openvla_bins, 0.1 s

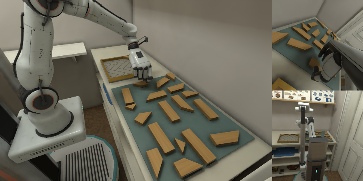R 44 -70 803, 1 78 63, 48 55 -68, 27, tips 23 33 154, 23 100 156, 9 62 105, -14 57 94, -30 55 84. Base. Camera 1326, 0 -79 -61

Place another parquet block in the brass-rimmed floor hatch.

128 130 129 128 128 128 49 128 128 128 128 128 128 128 128 128 128 128 128 128 128 128 128 128 128
